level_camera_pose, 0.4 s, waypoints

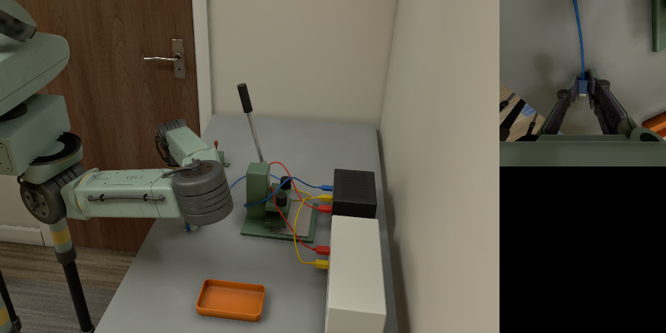R -157 794 1050, 13 99 -10, 79 -17 -59, 18. Base. Camera 815, 0 51 86, 100 1 0
R461699513513599490579483441018 B500500500

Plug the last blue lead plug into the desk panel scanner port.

R462699512500600500580500441000
